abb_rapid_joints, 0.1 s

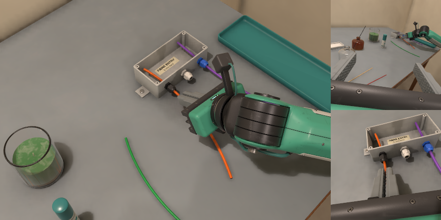R joints -44 50 52 131 -151 68 48, 402 -642 32, 66 -50 -56, -61 -79 -1, 3. L joints 47 56 -47 126 122 -31 136, 482 72 163, 14 -99 -8, -99 -15 3, 110. Torso joints 448. Camera 316 -189 660, 16 -55 -82, -97 -22 -4
T_ROB_R: MoveAbsJ [-44.0,50.4,51.5,131.4,-151.0,67.6,47.9], vmax, fine, tool0;
T_ROB_R: g_MoveTo 3.4;
T_ROB_L: MoveAbsJ [46.8,55.9,-46.8,126.3,122.1,-31.0,136.4], vmax, fine, tool0;
T_ROB_L: g_MoveTo 110.0;
Set_torso [447.9];

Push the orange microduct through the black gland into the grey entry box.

T_ROB_R: MoveAbsJ [-43.7,50.7,51.2,130.9,-151.0,67.4,48.0], vmax, fine, tool0;
T_ROB_R: g_MoveTo 0.0;
